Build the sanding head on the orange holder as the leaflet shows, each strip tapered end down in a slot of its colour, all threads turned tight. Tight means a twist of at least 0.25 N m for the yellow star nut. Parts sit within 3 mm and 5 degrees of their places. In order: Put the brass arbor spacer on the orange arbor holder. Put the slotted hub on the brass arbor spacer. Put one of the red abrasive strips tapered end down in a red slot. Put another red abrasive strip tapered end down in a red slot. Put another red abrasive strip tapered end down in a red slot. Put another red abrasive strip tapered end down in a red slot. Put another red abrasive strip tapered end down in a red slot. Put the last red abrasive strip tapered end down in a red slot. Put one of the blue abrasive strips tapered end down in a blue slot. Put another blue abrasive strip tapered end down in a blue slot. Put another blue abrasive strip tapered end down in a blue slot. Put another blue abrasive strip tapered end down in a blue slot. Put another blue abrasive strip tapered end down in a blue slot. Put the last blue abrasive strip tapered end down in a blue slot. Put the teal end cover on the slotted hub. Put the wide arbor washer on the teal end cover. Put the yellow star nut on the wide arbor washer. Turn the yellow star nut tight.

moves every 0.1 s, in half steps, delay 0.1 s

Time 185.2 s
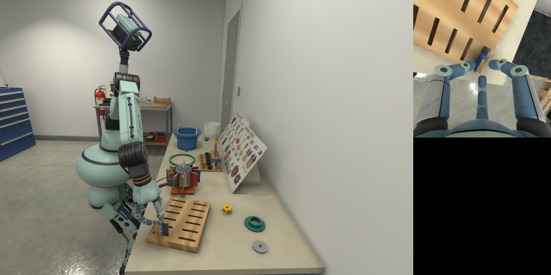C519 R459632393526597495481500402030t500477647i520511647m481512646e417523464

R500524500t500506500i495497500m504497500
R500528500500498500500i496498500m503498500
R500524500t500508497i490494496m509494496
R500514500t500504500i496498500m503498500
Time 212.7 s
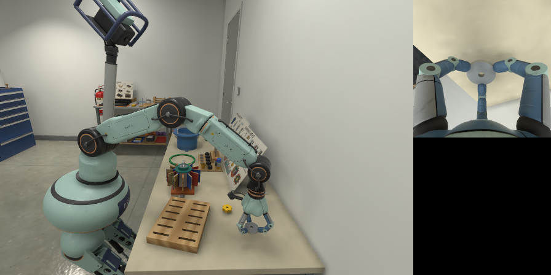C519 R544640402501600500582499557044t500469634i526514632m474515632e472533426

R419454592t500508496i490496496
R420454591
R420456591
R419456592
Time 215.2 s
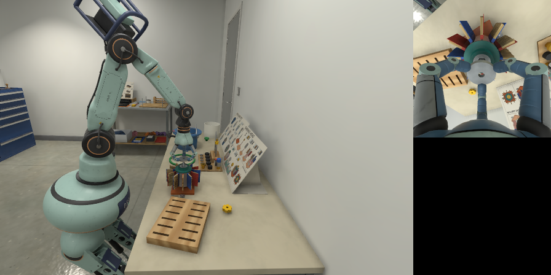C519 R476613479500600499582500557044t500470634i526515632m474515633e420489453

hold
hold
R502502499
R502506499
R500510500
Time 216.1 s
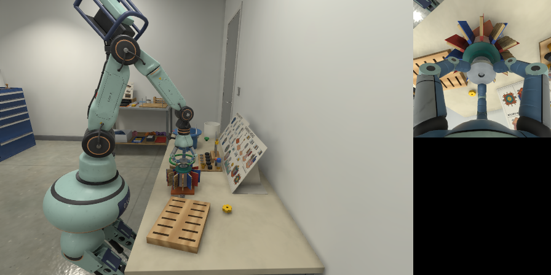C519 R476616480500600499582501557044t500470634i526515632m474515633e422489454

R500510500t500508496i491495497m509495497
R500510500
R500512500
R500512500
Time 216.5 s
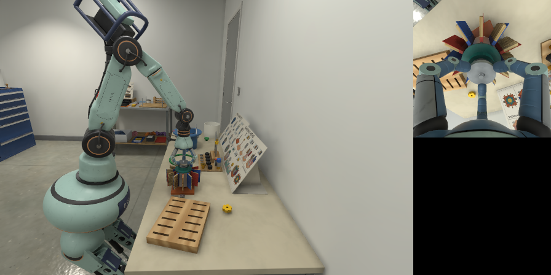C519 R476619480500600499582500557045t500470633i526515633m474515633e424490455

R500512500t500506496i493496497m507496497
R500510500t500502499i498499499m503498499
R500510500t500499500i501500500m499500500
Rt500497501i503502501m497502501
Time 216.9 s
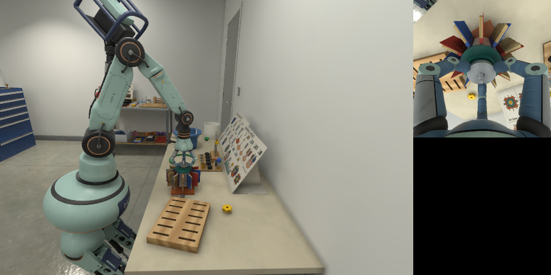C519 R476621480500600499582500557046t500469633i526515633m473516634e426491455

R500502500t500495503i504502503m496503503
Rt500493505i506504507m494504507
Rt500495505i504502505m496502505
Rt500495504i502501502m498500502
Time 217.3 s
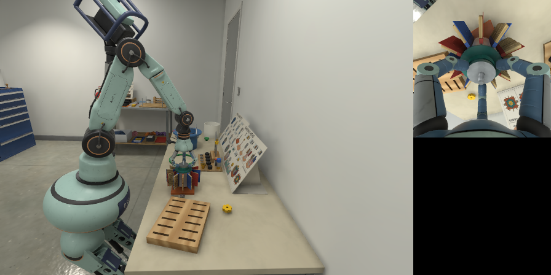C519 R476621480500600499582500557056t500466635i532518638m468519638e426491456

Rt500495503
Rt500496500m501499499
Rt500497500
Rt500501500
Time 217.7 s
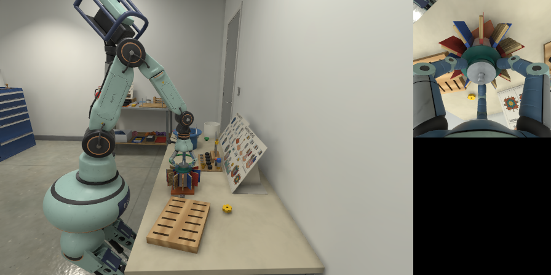C519 R476622480500600499582501557059t500462637i532519638m468518639e427491456

hold
R502492499t500500502
R502474499
R503456497500498500500t500501500i499499499m501500499
R511438491500494500500t500501499
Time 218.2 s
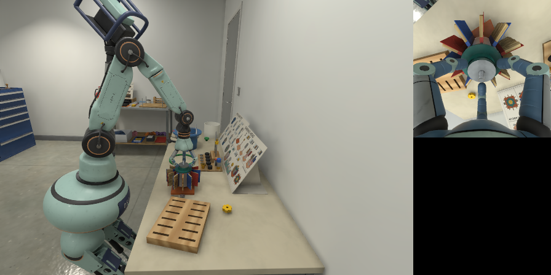C519 R476619479500600499582500557058t500463638i532519638m468518638e425490455

R522438483500490503500
R531460475500488503500
R539486469500484500500
R543500467500482500500
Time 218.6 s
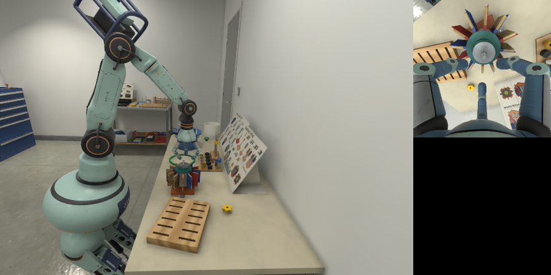C519 R480608476500600499578501562056t500464637i532518638m469518638e419488452

R548514463500480500500
R560532453499476498500
R572546445499472498500
R579556439500468500500
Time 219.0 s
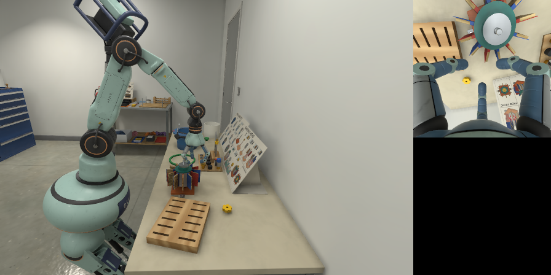C519 R493612466499600499565501576056t500464637i532518638m469518638e432493452

R582564436499466498500
R582568436500466497500
R581570437500466497500
R576572438500468497500
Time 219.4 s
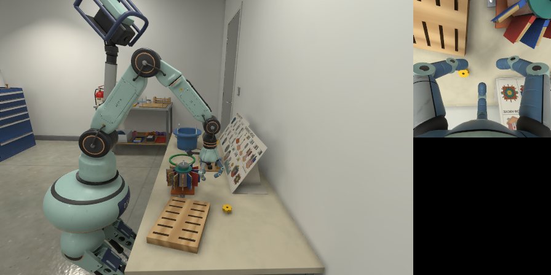C519 R509624454499600500546501589056t500464637i532518638m469518638e446501450

R573568441500470497500
R564558449499474498500
R551548461499478498500
R536534474500484497500
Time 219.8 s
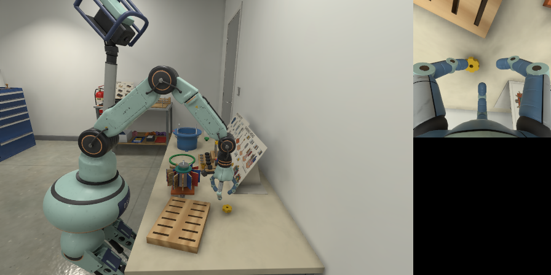C519 R525639441499600500525500597056t500464637i532518638m469518638e462516444

R522520486499492496500
hold
R502502499
R500500500500500500500
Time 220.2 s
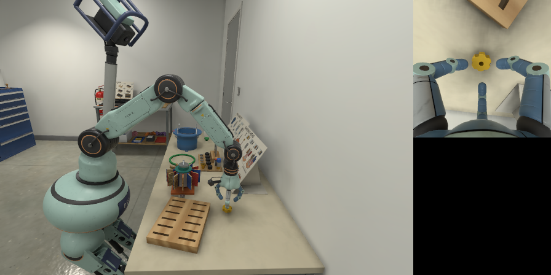C519 R530644437500600500518500598056t500464637i532518638m469518638e467521443

hold
hold
R500502500500514500500
R500504500500528500500
R500508500500536500500
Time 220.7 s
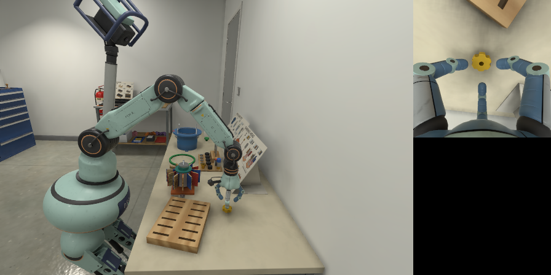C519 R530644437500600500522500598056t500464637i532518638m469518638e467521443

R500508500500542500500
R500508497500544500500
R500508497500544500500
R502510499500540500500
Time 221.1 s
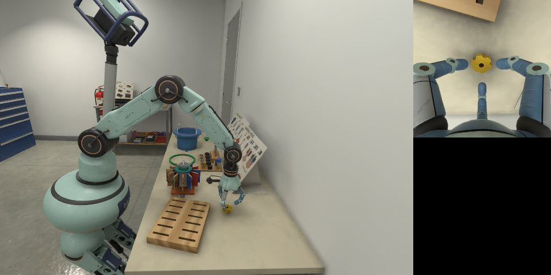C519 R530646437500600500554500584056t500464637i532518638m469518638e467522442

R500512500500538500500
R500526500500526500500
R500538500500512500500t500502498i496498495m504498495
R500536500t500504495
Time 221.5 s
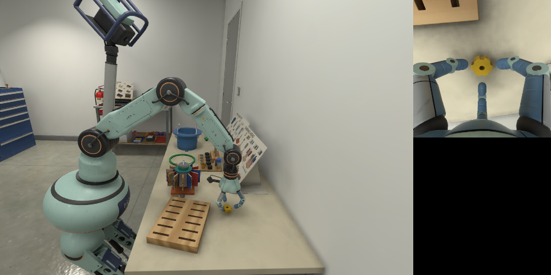C519 R530649437500600500572500570056t500464637i532518638m469518638e469524442

R500526500i496498496m504498496
R500514500500500500500t500503497i496498498m504498498
Rm503498499
Rt500502500i495498500m504497500
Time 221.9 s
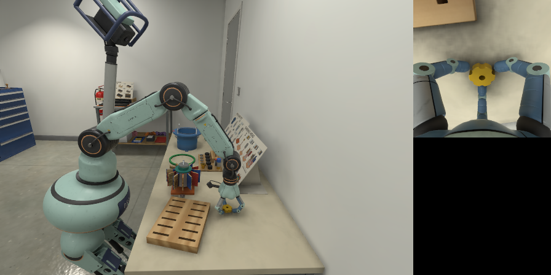C519 R530655437500600500573500569047t500468633i527515633m473516633e471528442

R500500500t500497503i496498500m504497500
Ri496498500m504498500
Ri496497500m504498500
Ri496497500m504498500
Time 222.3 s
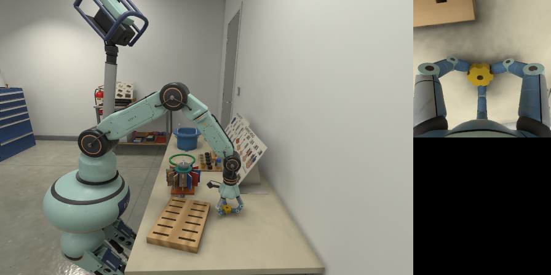C519 R530655437500600500573500569041t500467635i522513633m478513633e471528442

Ri496497500m504497500
Rt500503498i498499499m502499499
Rt500509495i493496495m507496495
Rt500513493i488494492m512494492
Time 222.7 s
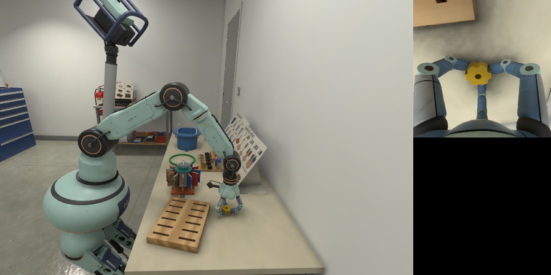C519 R530655437500600500573500569037t500466635i520511633m480511633e471528442

Rt500513493i486492490m514492490
Rt500512495i487492492m513492492
hold
hold
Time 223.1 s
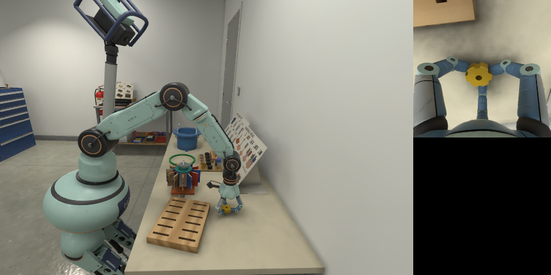C519 R530655437500600500573500569034t500468633i519511631m482512631e471528442

R498480501500498500500
R494458505500492500500
R475440520500466500500
R454428535500438500500
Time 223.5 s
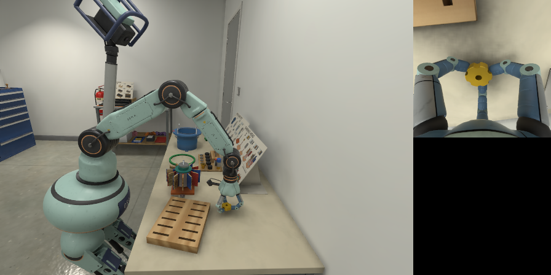C519 R530651437500600500571500571034t500468634i519511631m482511631e469525443

R439428548500418500500
R430434556498404501500
R425436557498396501500
R424436559500396503500
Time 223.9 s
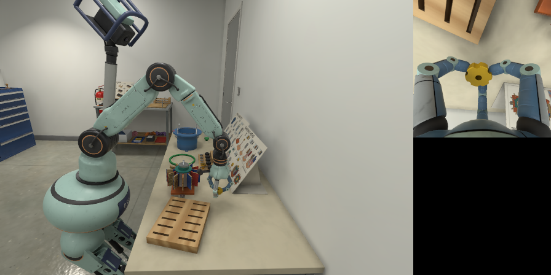C519 R515634448501600499509501600034t500468634i519511631m482511631e452506449

R424436562500396503500
R424436562501394502500
R422436560501394502500
R424438559498394501500
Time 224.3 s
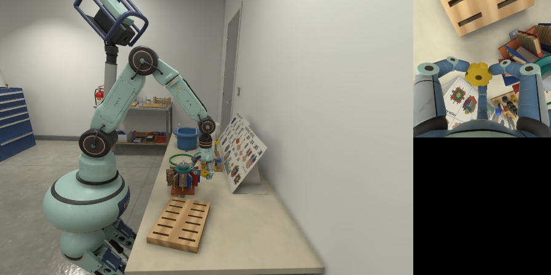C519 R501621460501600500443501582034t500468634i519511631m482511631e439497451

R424444559498396501500
R428456558500400503500
R437476550501412502500
R451496541501430502500
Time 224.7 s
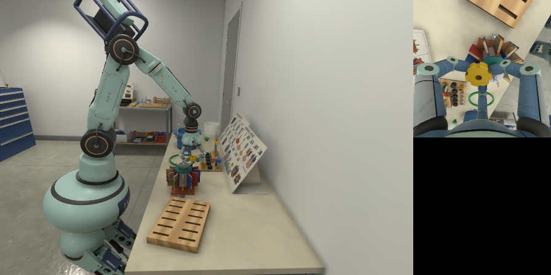C519 R484609473501600499402501518034t500468634i519511631m482511631e422489452

R468512528501452502500
R482520516501474502500
R492514507501490502500
hold
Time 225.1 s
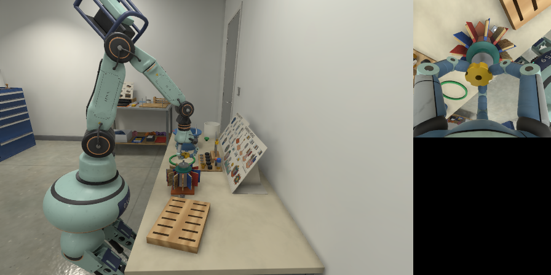C519 R476611479501600500402500479034t500468634i519511631m482511631e419488452

hold
hold
R493506498
R487510498501500502500
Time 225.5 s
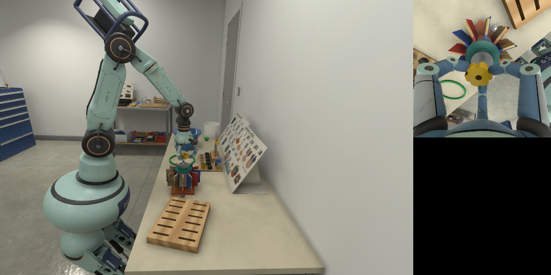C519 R475612479500600500402500478034t500468634i519511631m482511631e419488452

hold
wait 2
R499502498m511491493
R499508498
R497510500
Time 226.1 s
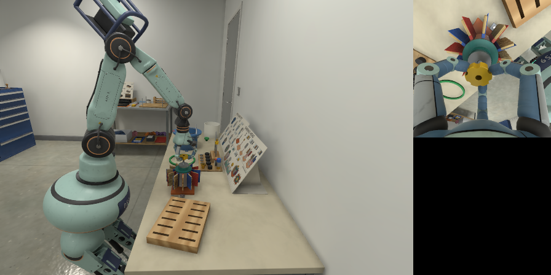C519 R474613479500600501402500478034t500468634i519511631m482511631e419488452

R498510501
R500510500
R500512500
R500512500
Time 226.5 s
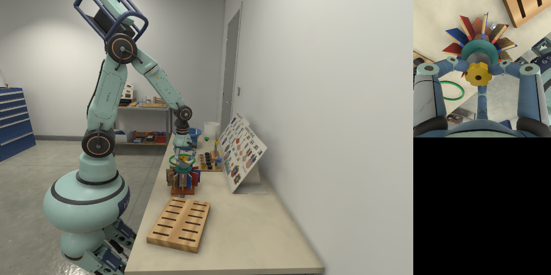C519 R474615479499600501402500478034t500468634i518511631m482511631e420489453

R500510500
R500510500
R500512500
R500508500
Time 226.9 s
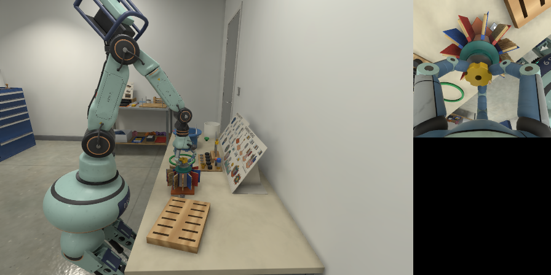C519 R474618479499600501402500478034t500468634i518511631m481511631e422489453

R500498500
hold
hold
Ri489491492m513492492
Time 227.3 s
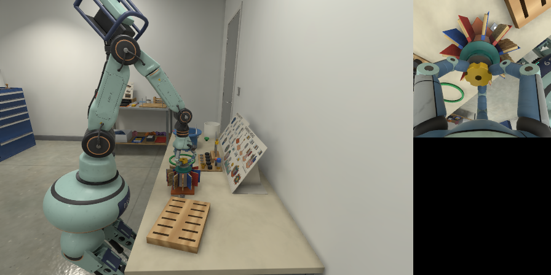C519 R474618479500600501402500478034t500468634i518511631m481511631e423489454

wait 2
R498500501498540501500
R500500503498582501500
R501500504500602500500
R501500504500608500500
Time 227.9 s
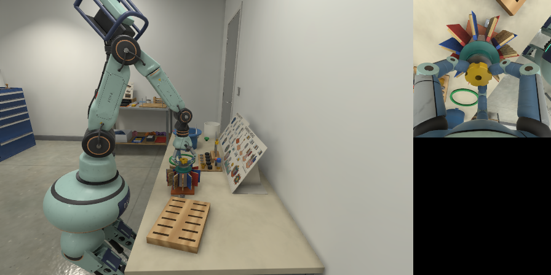C519 R474618480500600500402500518034t500468634i519510631m482511631e423489454

R501500504500612500500
R503500503501612502500
R504500502501614502500
R504500502501614502500
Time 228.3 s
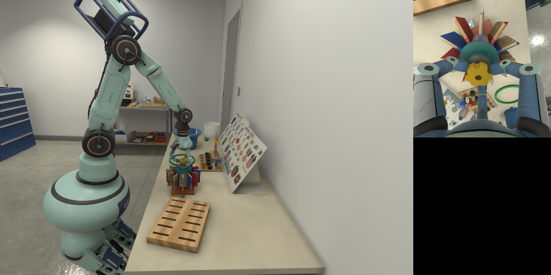C519 R475618481500600501449500586034t500468634i519510631m482511631e423490454

R506500500500612500500
R504500499500612500500
R504500499501614502500
R505500496501614502500
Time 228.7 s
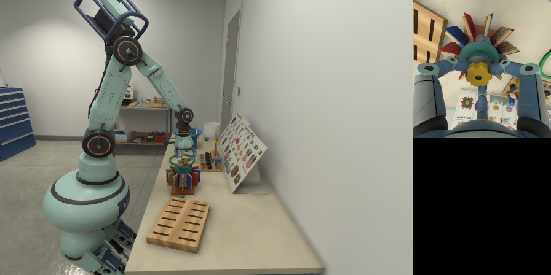C519 R476618481501600500531500595034t500468634i519510631m482511631e424490455

R505500496500612500500
R502500496500614500500
R500500494500612500500i488492492m511491491
R500500494500610500500
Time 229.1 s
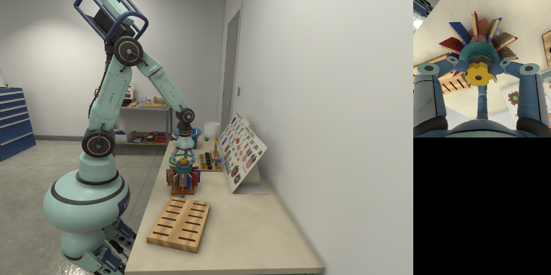C519 R477618480500600499592500539034t500468634i519511631m482511631e425490455

R500500494502612499500
R498500494502610499500
R498500494500614500500
R496500495500612500500
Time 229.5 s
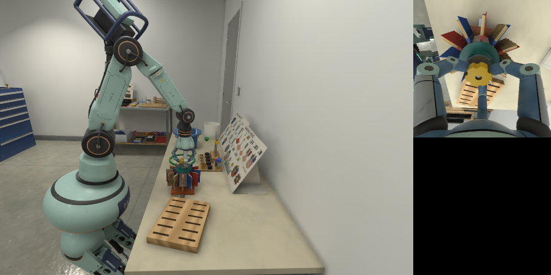C519 R477618478500600499590500457034t500468634i519511631m482511631e425490454

R495500497500614500500
R495500497500612500500
R495500497500612500500
R494500500500612500500
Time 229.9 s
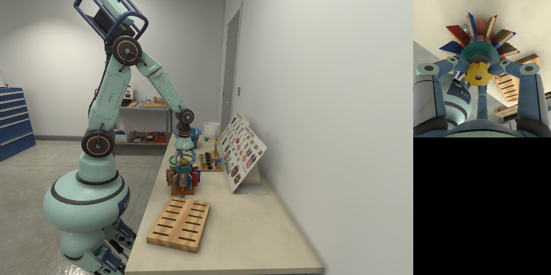C519 R476618478499600500525500403034t500468634i519510631m482511631e424490454

R494500500500610500500
R494500502500610500500t500509496i490494494m509493494
R495500504498606501500t500503499i496498498m503498498
R497500503498592501500t500499501i501500500m499500500
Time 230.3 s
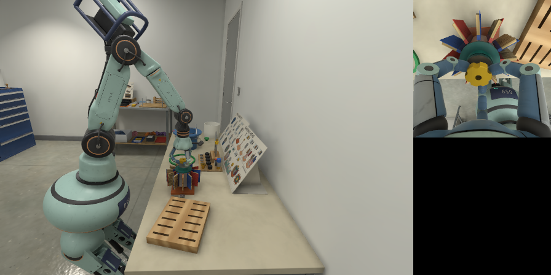C519 R475618478500600500445500417034t500468634i519510631m482511631e423490454

R498500501500556500500t500497504i503501500m498501500
Rt500497504i503501500m498501500
R500500500500502500500
Ri501501500
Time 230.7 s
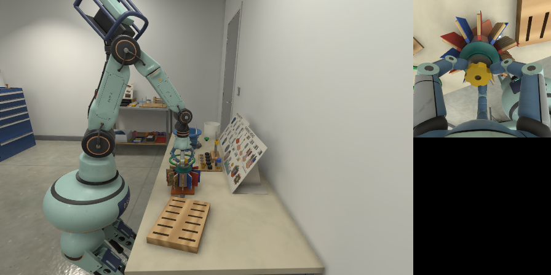C519 R474618478500600500420500440041t500464638i522512631m479513631e423489454

Rt500503497
R500500500500494500500t500505494i505503500m495503500
R500500500500460500500t500504495i505503501m494503501
R500500500500422500500
R500500500500400500500t500502498
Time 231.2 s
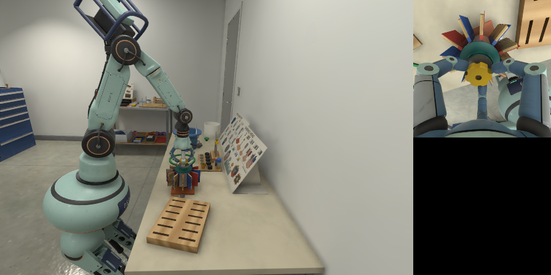C519 R475618478500600500435500424045t500467633i526514632m475515632e423490454

R500500500500392500500i501501500
R498500501502388499500t500503499
R500500500502388499500
R500500500500386500500t500500501
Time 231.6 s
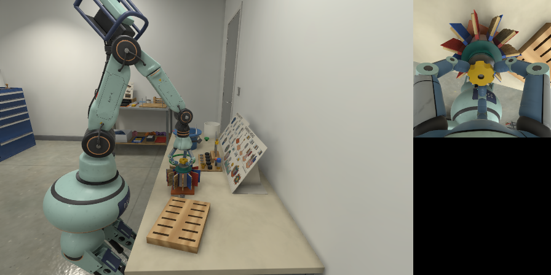C519 R475618478500600500500500400046t500468632i527515632m474516632e423490454

R501500502500386500500m499500500
R501500502500388500500
R500500500502386499500
R500500500502388499500
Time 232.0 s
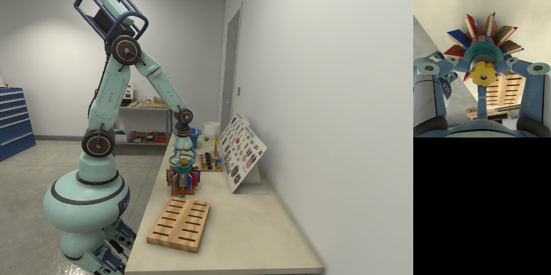C519 R475618478499600500576500435047t500468633i528516632m473516632e423490454

R500500500500388500500
R501500502500388500500i499499500
R501500502500388500500
R500500500499386498500
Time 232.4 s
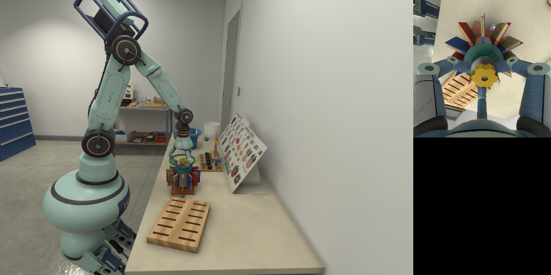C519 R475618479499600500599501515048t500468633i528516632m473516632e423490454

R500500500499388498500
R501500502500388500500
R501500502500388500500
R501500502500388500500
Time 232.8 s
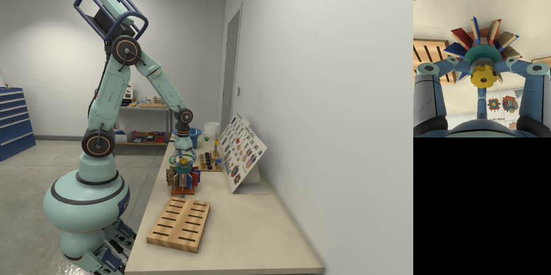C519 R475618479500600500553500585047t500468633i527516632m472516632e424490454

R500500500500390500500
R500500500500388500500
R500500500500388500500
R501500502502388499500
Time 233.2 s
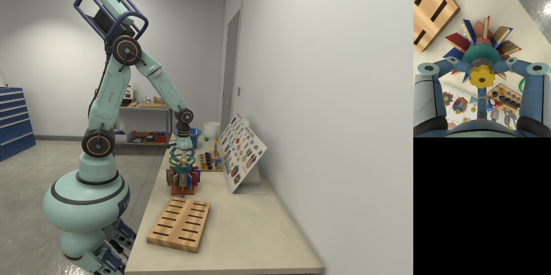C519 R475618479500600500470500595047t500468633i527516632m472516632e424490454

R501500502502388499500
R500500500499388498500
R500500500499388498500t500504499i496498500m504498500
R501500502500394500500
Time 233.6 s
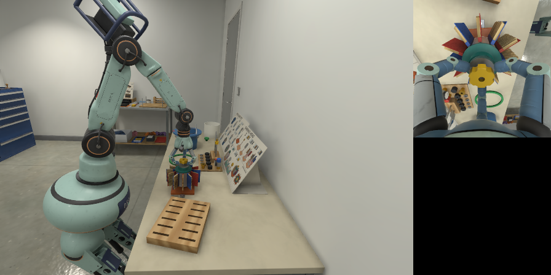C519 R476618479500600500408500540047t500468633i527516632m472516632e424490454

R501500502500410500500t500503500i496498500m504498500
R500500500500444500500t500506500i496498500m501499500
R500500500500482500500i500499500m499501500
Rt500502499i497497498m503498499
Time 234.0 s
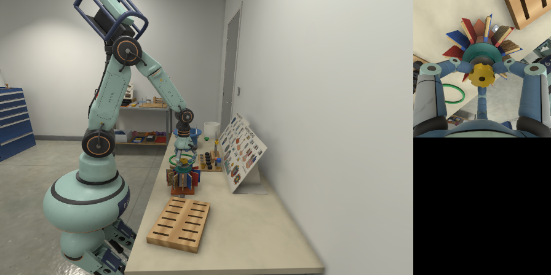C519 R476618479500600500403500476039t500473633i523515633m476514632e424490454

Rt500506497i492493495m509495496
R500502500500506500500t500509494i486490491m514492492
R500500500500540500500t500509495i488491492m512493493
R500500500500578500500t500507496i490492494m509495495
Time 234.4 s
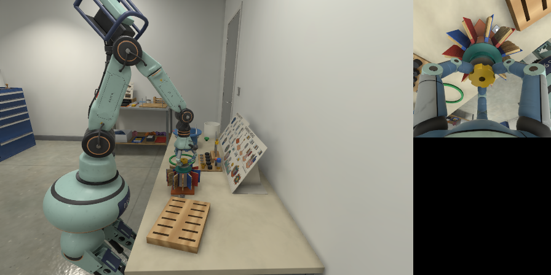C519 R476618479500600500403500477037t500474632i523514632m478513632e424490454

R500500500500600500500
R500498500500610500500
R500500500500610500500t500509496i488493494m510493495
R502500499500612500500t500510495i487492492m511492493
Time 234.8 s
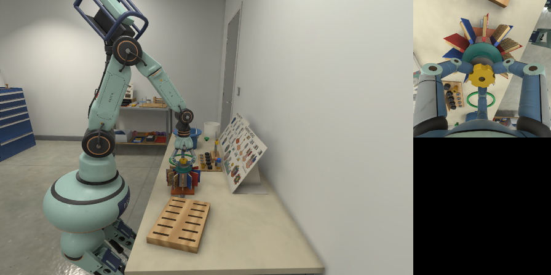C519 R476618479500600500411500545037t500474632i523513632m478513632e424490454

R502500499500612500500i486492492m512492493
R500500500501614502500i486491492
R499498498501614502500
R499500498500612500500
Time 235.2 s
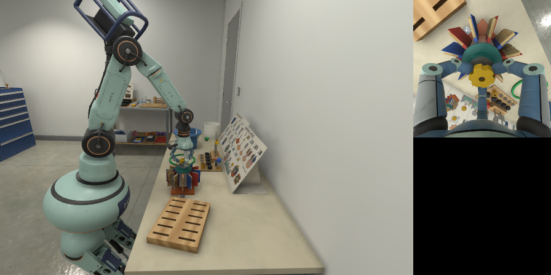C519 R476619479500600500476500597036t500474632i522514632m478513631e424490454

R500500500500610500500
R500498500500612500500
R499500498500612500500
R499500498501614502500
